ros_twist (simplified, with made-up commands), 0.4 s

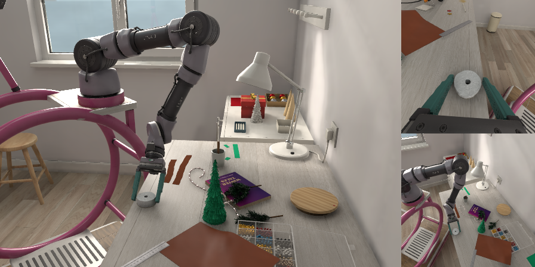R 162 -509 22, -56 -49 -66, -66 75 0, 70. Camera -338 -1429 646, 58 73 -36, 78 -63 -1

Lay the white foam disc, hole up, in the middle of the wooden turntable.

twist: {linear: {x: 0.002, y: 0.002, z: 0.000}, angular: {x: -0.01, y: -0.02, z: 0.00}}
gripper: {position: 0.064}
